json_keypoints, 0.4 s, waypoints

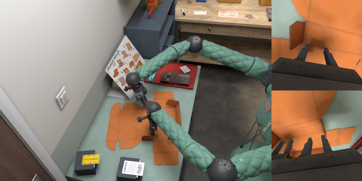R 912 -131 100, -30 7 -95, -2 -100 -7, 31. L 865 52 38, 6 0 -100, -1 -100 0, 51. Base. Camera 817 921 1320, 10 -69 -72, -99 -4 -10
{"right": {"points": [948.5, -139.6, 214.2, 912.8, -105.5, 101.9, 911.7, -156.5, 98.4]}, "left": {"points": [857.8, 51.7, 157.3, 865.0, 16.7, 37.5, 865.8, 87.3, 37.7]}, "base": [0.0, 0.0, 0.000]}

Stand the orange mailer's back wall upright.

{"right": {"points": [996.3, -158.9, 196.3, 928.3, -131.0, 97.6, 927.7, -185.0, 97.5]}, "left": {"points": [796.8, 89.2, 160.0, 820.3, 44.3, 42.3, 821.2, 134.2, 42.4]}, "base": [0.0, -0.1, 0.000]}
